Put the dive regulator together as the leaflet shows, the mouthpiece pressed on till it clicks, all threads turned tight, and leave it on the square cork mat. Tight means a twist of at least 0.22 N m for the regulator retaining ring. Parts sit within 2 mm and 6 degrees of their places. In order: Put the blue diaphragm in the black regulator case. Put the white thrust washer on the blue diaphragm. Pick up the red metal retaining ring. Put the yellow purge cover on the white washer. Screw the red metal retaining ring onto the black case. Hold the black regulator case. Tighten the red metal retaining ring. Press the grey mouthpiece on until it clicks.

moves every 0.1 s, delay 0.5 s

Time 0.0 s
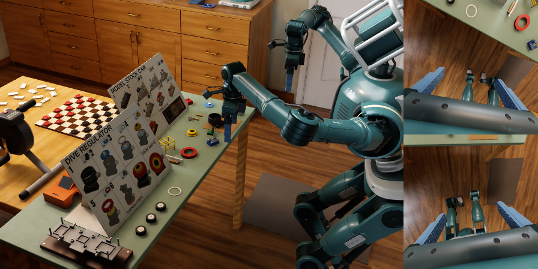C533 R585697648501600500521500598110e618653714 L525704574499600500522500598110e567661512

hold
B504499500
B514498498
B529496497
B543494495
B554492494
B560491493
B563491493
B561491494
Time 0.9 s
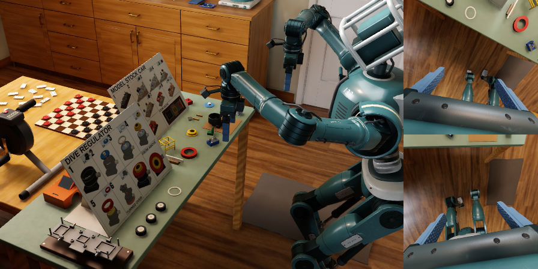C533 R581696650500600500522500598110e614653716 L520704576499600500522500597110e562661514

B556492494
B547493495
B535495496
B521497498
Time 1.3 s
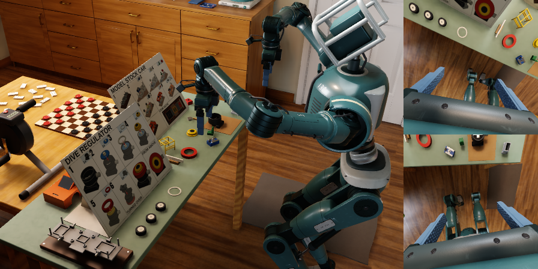C533 R559697660501600500523500597110e594653726 L497704588499600500524500597110e538661525

hold
hold
hold
hold
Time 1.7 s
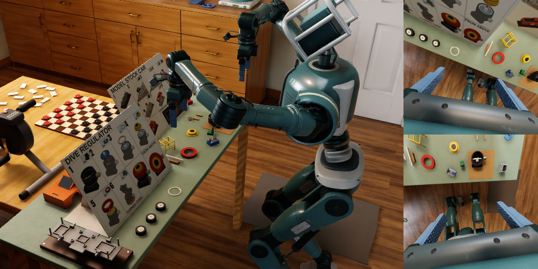C533 R540697669501600500525500597110e576653734 L477704598500600500525500597110e517661534

hold
hold
hold
R496508510500503500460 L500511494500498500460
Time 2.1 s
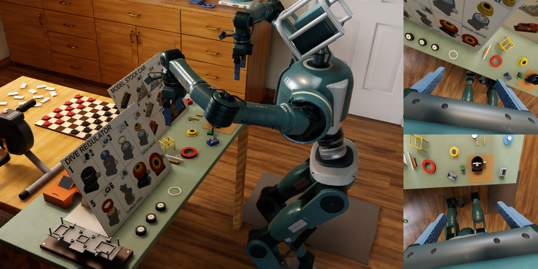C533 R539697670501600500525500597110e575653735 L476704598499600500526500597110e516661535

R491518522500506500460 L501524487500495500460
R486527533500508500460 L501537481500494500460
R484531538500508500460 L501543478500494500464
R483533540500508500460 L501546476500494499500
R483533541500509500460e515520514 L501546476500494499500
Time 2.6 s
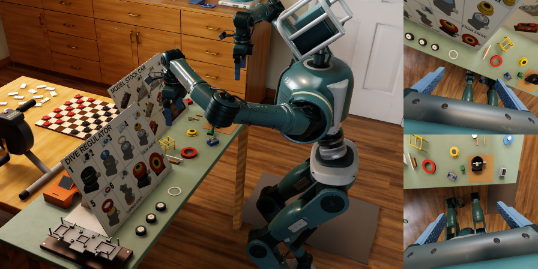C533 R539697670500600500525500597110e575653736 L476704598499600500525500597110e516662534

R482533541500509500460e514516511 L501546476500494500500
R482532541501508501500e511517509 L502546476500494500500
R483533541501508501500e509518508 L501545476500494500500
R483533541500508501500 L501542477500494500500
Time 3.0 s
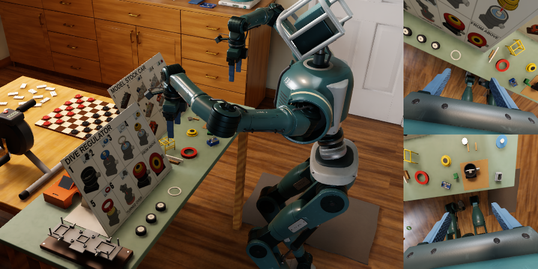C533 R533708684501600500536500593079e580663743 L476720590499600500517500599075e518670526

R483533541500508500500 L501534482500494500500
R483533541501508500500 L501524487500494500500
R482533541501508501500 L500513493
R483533541500508501500
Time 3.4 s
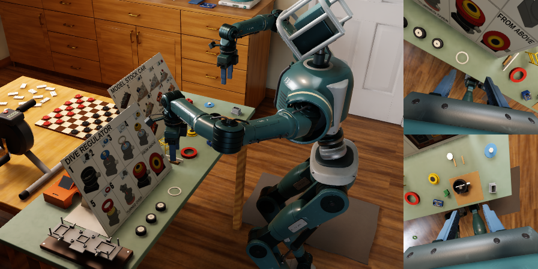C533 R525722700501600500547500588043e585670747 L476739580500600500509500600061e521678518

R483532540500508501500
R484530538500508500500
R486524531501508500500
R490517522501507501500
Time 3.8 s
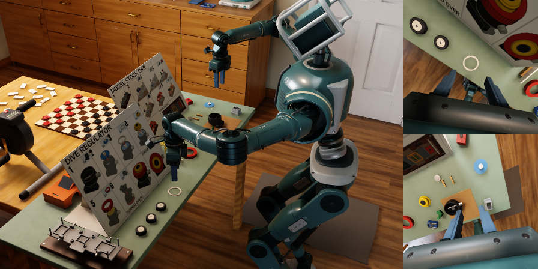C533 R518736717501600500557500582034e586677749 L477752573500600500500500600061e523682515

R494509511500505501500
hold
hold
hold
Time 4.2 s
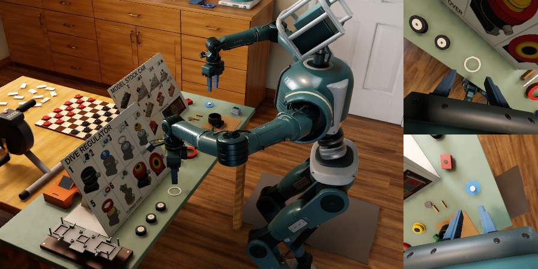C533 R511749733501600499566500575034e583682748 L476752573500600500500500600061e523682515

hold
hold
R500512499
R500524498e497506499
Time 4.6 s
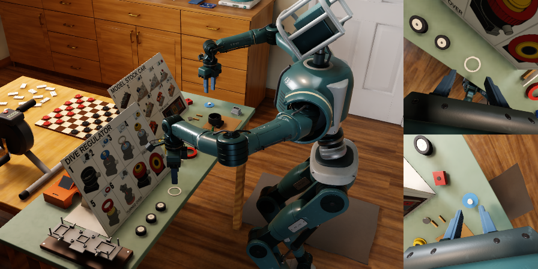C533 R509753738500600500570500571034e582683748 L477752573500600500500500600061e523682515

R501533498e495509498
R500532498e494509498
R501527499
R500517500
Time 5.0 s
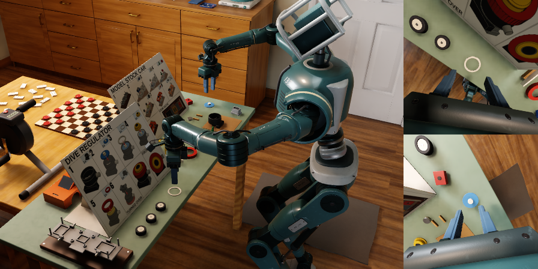C533 R509754737500600500570500571034e582683748 L477752573500600500500500600061e523682515

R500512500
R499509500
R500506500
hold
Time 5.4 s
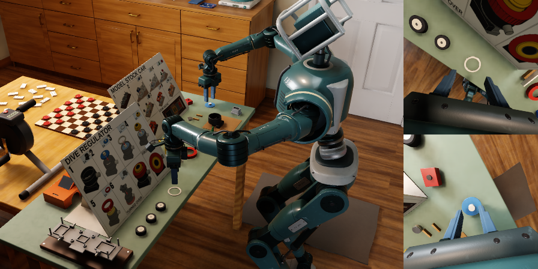C533 R509766737500600500570500571034e580687747 L476752573500600500500500600061e523682515

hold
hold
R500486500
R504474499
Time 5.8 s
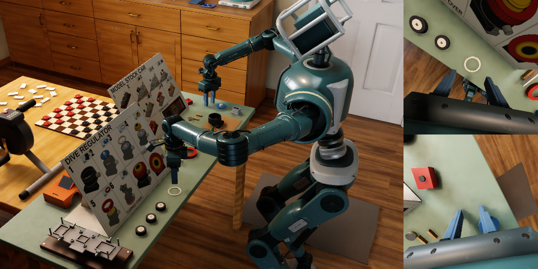C533 R509771737500600500570500571034e579689746 L476752573500600500500500600061e523682515

R517475496
R532487493
R537499493
R534508493
R521515496
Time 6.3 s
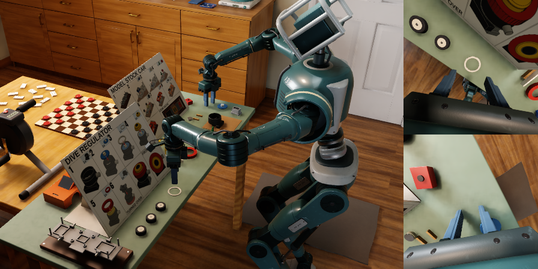C533 R509767737500600500570500571034e581687747 L476752573500600500500500600061e523682515

R508518498
R501515500
R500511500
R500506500
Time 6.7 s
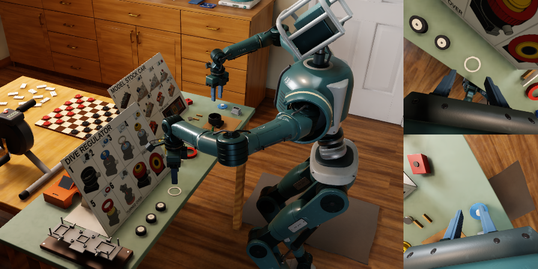C533 R521763734500600500570500571034e593686751 L477752573500600500500500600061e523682515

hold
hold
hold
R500501500
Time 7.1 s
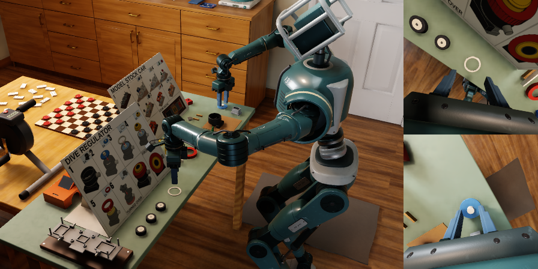C533 R525769734500600500570500571034e593688751 L476752573500600500500500600061e523682515

R500503500
hold
hold
hold
hold
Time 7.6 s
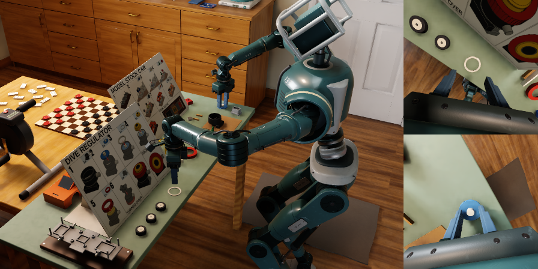C533 R525770734500600500570500571034e593688751 L477752573500600500500500600061e523682515

R500501500500500500475
hold
hold
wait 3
R500499500
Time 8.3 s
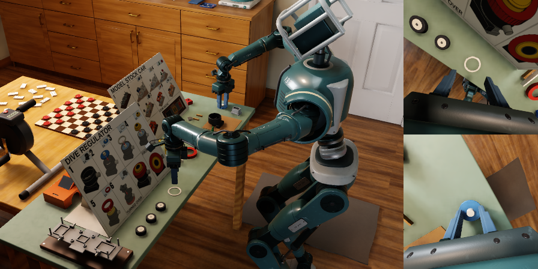C533 R525771734500600500570500571029e593688751 L477752573500600500500500600061e523682515

R500486500e502492501 Le500501500
R500471500 Le500496501
R499459498500502500500
R498456495500505500500e506488501
R493460482500507500500e494485498
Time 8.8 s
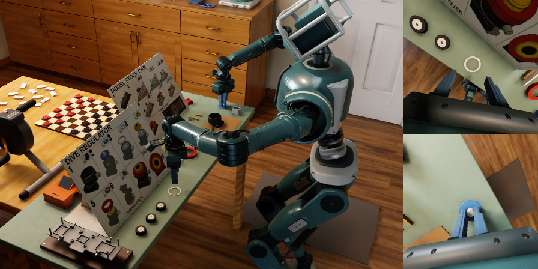C533 R525771733500600500570500571015e593688751 L477752573500600500500500600061e523682515

R488471468500507500500e482486495
R483487455500507499500
R480499448500507500500
R480506445500508500500
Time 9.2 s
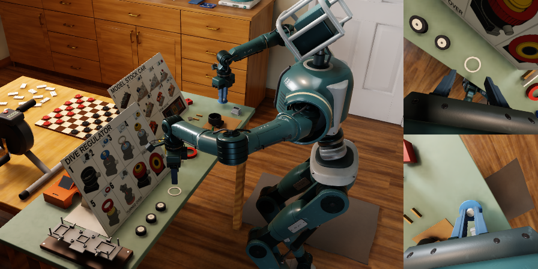C533 R525758733500600500571500570015e596684752 L476752573500600500500500600061e523681516

R480506448500508500500
R484504457499507500500
R488503469499507501500
R494502483
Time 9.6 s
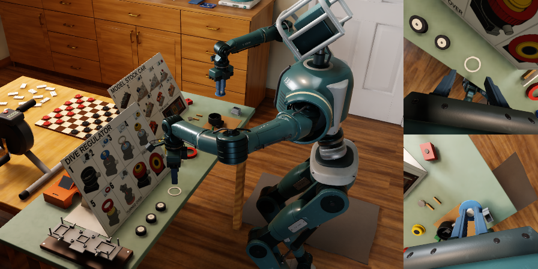C533 R520748719500600500578500562015e585680749 L477752573500600500500500600061e523681516

hold
R500500500500500500500
hold
R500500500 L500502500
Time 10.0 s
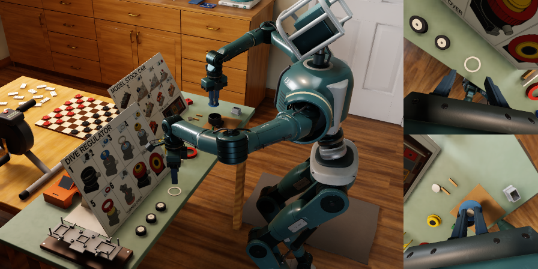C533 R513750699500600500585500553015e571680742 L476752573500600500500500600061e523681516

R501500497 L499512501
R504502494 L497523502
R506504491e499497499 L497532502
R507507490 L497533502
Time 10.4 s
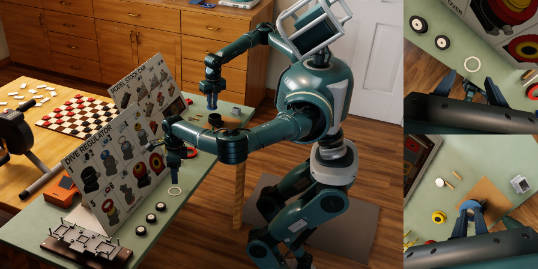C533 R512751696500600500586500551015e570680741 L476752573500600500500500600061e523681516

R506508490 L499526501
R505511492 L500517500
R503511495 L500512500
R501510498 L500509500
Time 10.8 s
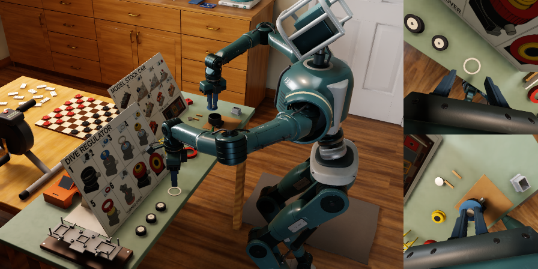C533 R513751695500600500586500551015e570680741 L476759573500600500500500600061e521684517

R500508499 L500506500
R500507500
R500506500
R500506500
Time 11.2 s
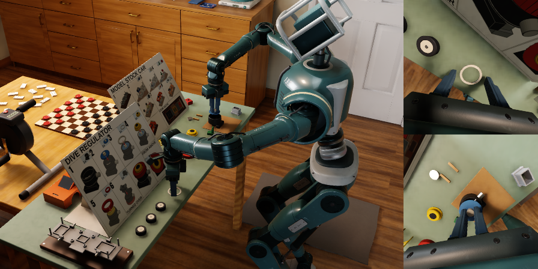C533 R515755691500600500586500551015e569681740 L475769574500600500500500600061e520687519

R500506500
R500505500
R500503500
hold
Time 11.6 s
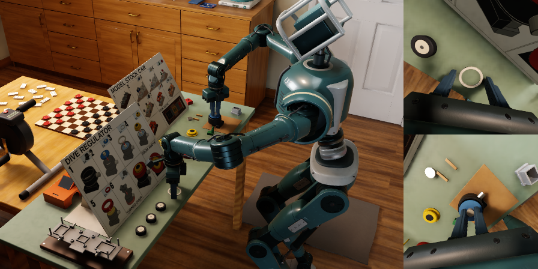C533 R515758691500600500586500551015e568682740 L475770574500600500500500600061e520688519

hold
hold
L500499500
hold
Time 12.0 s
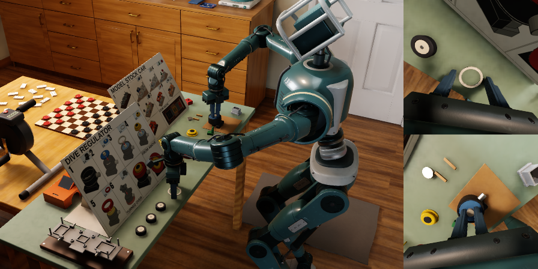C533 R515761691500600500586500551015e568683740 L475770574500600500500500600061e520688519

L500498500
L500499500
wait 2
R500501500500500500510
R500501500500500500506
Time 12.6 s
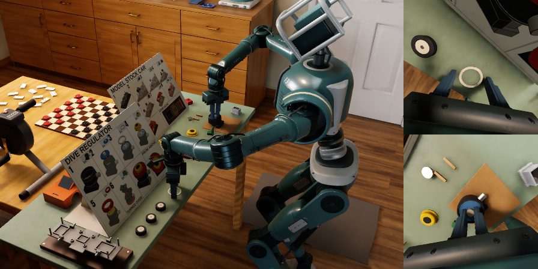C533 R515761691500600500586500551015e568683740 L475770574500600500500500600061e520688519

hold
hold
R500492500
R500478499500501500500
R495470490500503500500
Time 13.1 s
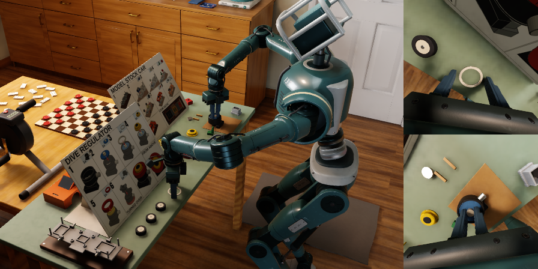C533 R515761691500600500586500551021e568683740 L475770574500600500500500600061e520688519

R488472475500504500500
R481483461500505500500
R476494453500506500500e462494467
R474502449500506500500
R474503447500506500500
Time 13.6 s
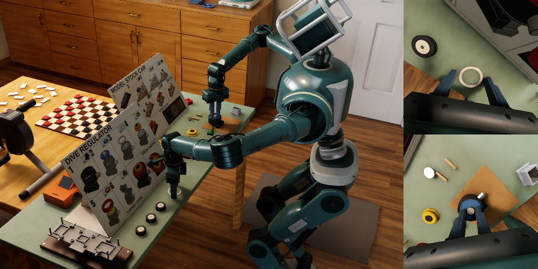C533 R515755690500600500587500550021e568681740 L475770574500600500500500600061e520688519

R474504447500506500500
R474504447499506500500
R474504448499505501500
R475503449500505501500
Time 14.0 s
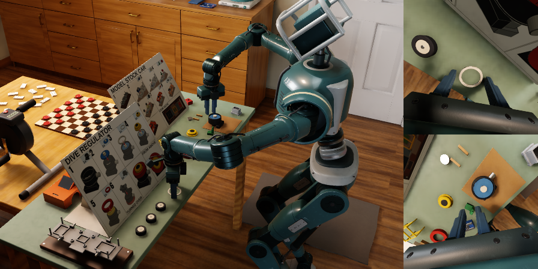C533 R507749674500600500590500543021e554678727 L475770574500600500500500600061e520687519

R478503455500506501500
R482503464500506501500
R488502478499504501500
R494501491
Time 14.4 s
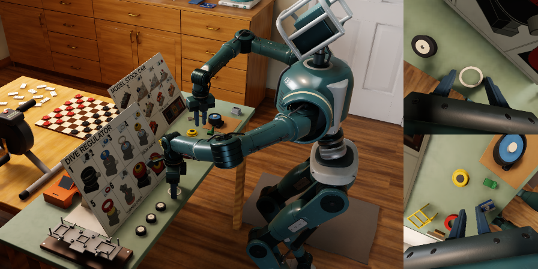C533 R497751652501600500594499535021e541681707 L475770574500600500500500600061e520687519

R498500499500501500500
hold
hold
R500500500
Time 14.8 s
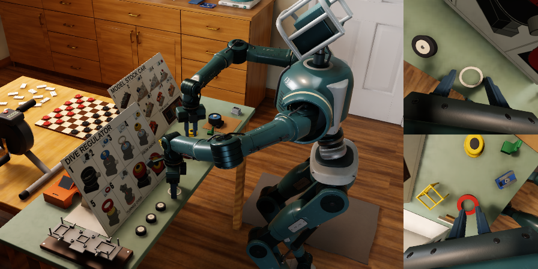C533 R489752634500600500596500528021e535684691 L475770574500600500500500600061e520687519

R500502500500500501540
R500507500500500501540
R500512500500500500540
R500516500500500500540
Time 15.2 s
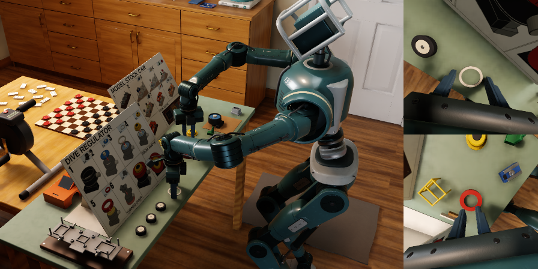C533 R488752633500600500596499527021e535684690 L475770574500600500500500600061e520687519

R501519500500500500540
R501521500
R500520500
R500518500
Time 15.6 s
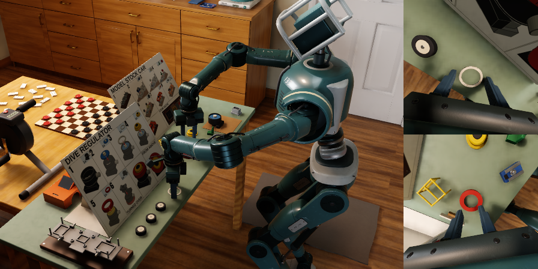C533 R488755633500600500596500527042e535685690 L475770574500600500500500600061e520687519

R500515500
R500512500
R500508499
R500506499
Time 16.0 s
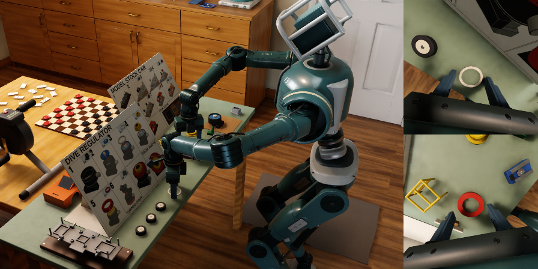C533 R488763633500600500596500527078e535690689 L475770574500600500500500600061e520687519

R500505500
R500505501
R500505500
R500505500
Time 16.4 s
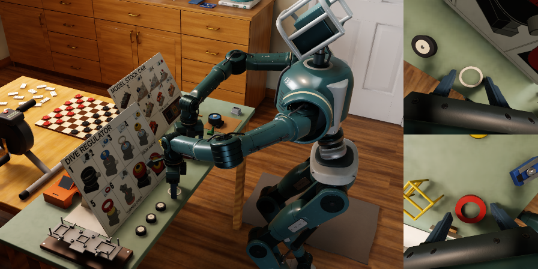C533 R488768633500600500596500527082e535692688 L475770574500600500500500600061e520687519

R500503500
hold
hold
R500500500500500500474 L500500500500500500482
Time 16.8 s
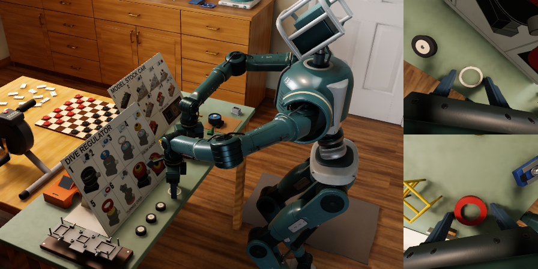C533 R488770633500600500596500527082e535694688 L475770574500600500500500600061e520687519

hold
hold
hold
hold
L500500500500500500494
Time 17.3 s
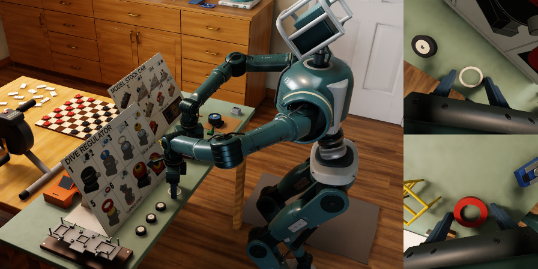C533 R488771633500600500596500527082e535694688 L475770574500600500500500600061e520687519

R500498500 L500498500
R500486500 L500487500
R500471500 L500474500
R500458502 L500464501
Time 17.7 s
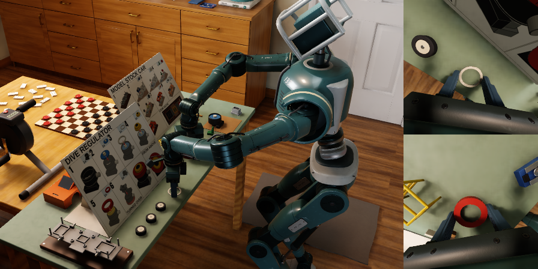C533 R488771633500600500596500527066e535694688 L475770574500600500500500600049e520687519

R501455505e502472509 L500460504e502493497
R504460518 L502462513e499485503
R508468532 L505469525
R510481547 L507481539
R511492554 L509493548
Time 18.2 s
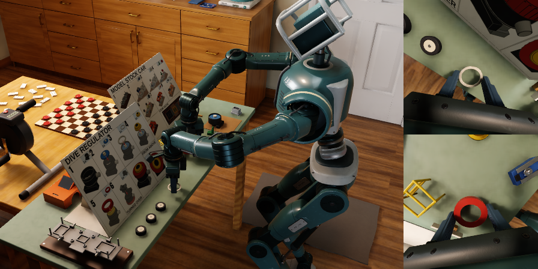C533 R488761633499600500596500527066e535688690 L475761574500600500500500600049e521684518

R512499557 L510500551
R513500557 L510501552
R513500558 L511502552
R513499558e529496538 L510502552e485499542
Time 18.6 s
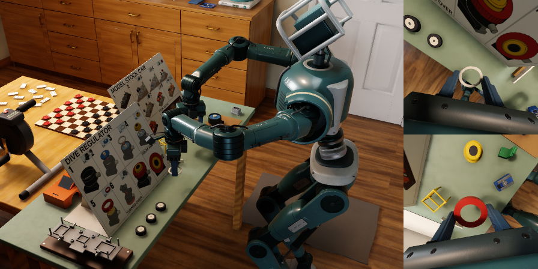C533 R491747645499600500596501527066e539680702 L477748583500600500500500600049e518679522

R513499557 L510502552e487499544
R513499557 L510501551e490499544
R513500557 L510502550e493501543
R512499554 L509501548
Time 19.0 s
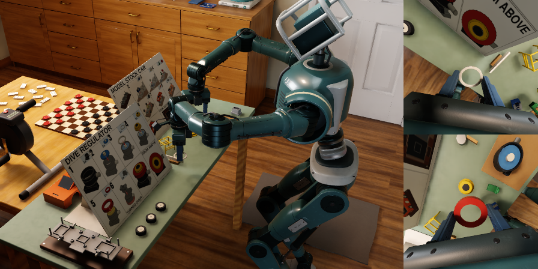C533 R496747669499600500596501527066e549679721 L481748605500600499500501600049e510679537

R510499544 L507501539
R507499532 L505501528
R503499517 L502501514
L501500505
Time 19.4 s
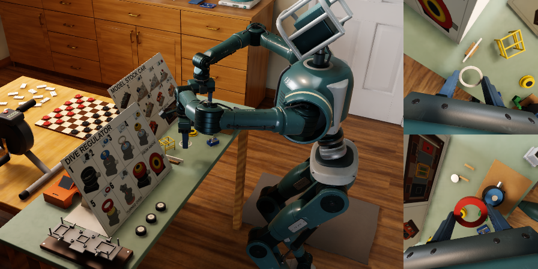C533 R501747693500600500596500527066e562678735 L485749627500600500500500600049e506679556

R500500500
hold
hold
R500500500
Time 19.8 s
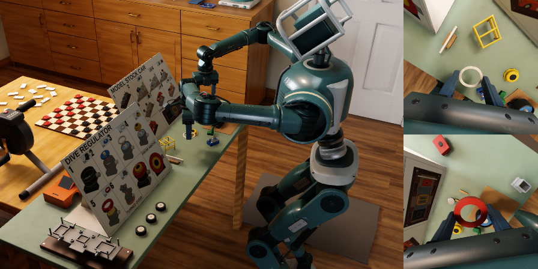C533 R503746707500600500596500527066e570679741 L487749639500600500500500600049e505680567

B499499496
B499497484
B499493466
B498489449
B498487438
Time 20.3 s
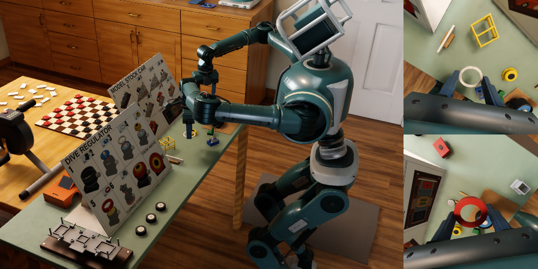C533 R503746707500600500596500527066e570679741 L487749639500600500500500600049e505680567

B497486432
B497486432
B497487437
B498489448
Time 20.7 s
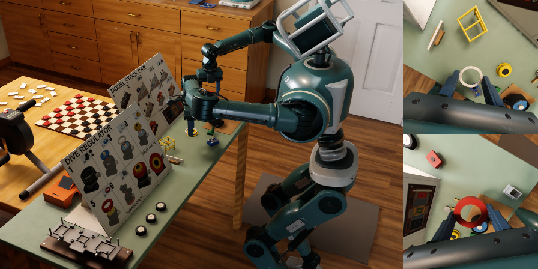C533 R512746718500600500598500518066e582679746 L490749652500600500509500600049e502680578

B499492463
B500496481
hold
hold
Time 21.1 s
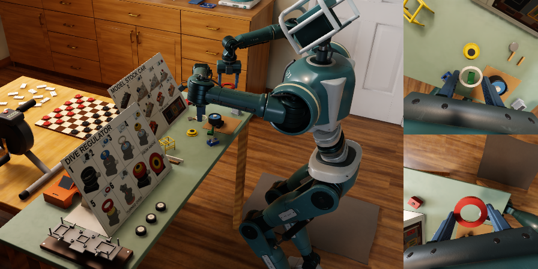C533 R537746740500600500600500499066e610679754 L502749679500600500528500596049e500680605

hold
hold
L504501502
L508502504
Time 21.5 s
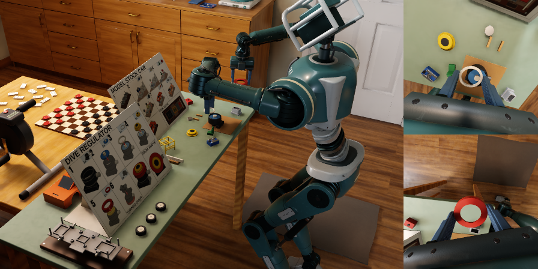C533 R546746747500600500600500492066e620679756 L508749689500600500534500594049e500680615

L511505507
L513507508
L511510507
L509511505
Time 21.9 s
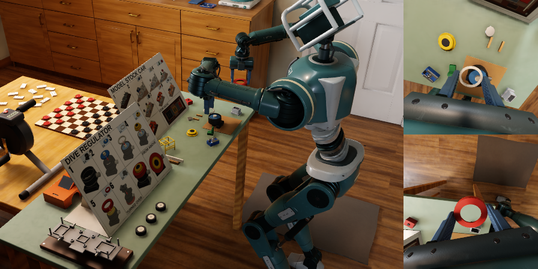C533 R546746746500600500600500492066e620679756 L508749688500600500534500594049e500680615

L506512503
L503511502
L501509501
L500507500
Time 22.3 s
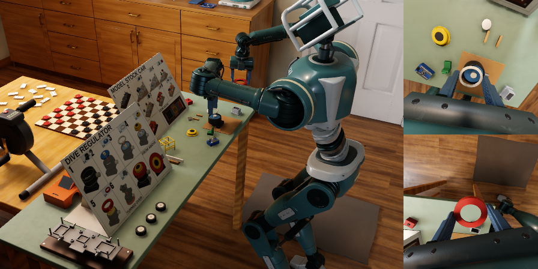C533 R546746747500600500600500492066e620679756 L513752691500600500534500594049e501681618

L500505500
L500503500
hold
hold
